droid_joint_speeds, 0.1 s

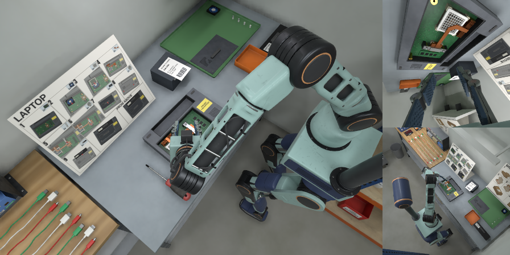R joints -43 42 25 98 -61 86 -33, 421 280 132, 50 -61 -61, 78 63 0, 52. Torso joints 355. Base. Camera 179 574 884, 27 -36 -89, -79 -61 0

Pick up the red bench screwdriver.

[-0.70, 0.38, -0.13, -0.14, -0.47, 0.27, 0.48, 0.62, 0.000, 0.000, 0.000, 0.00]
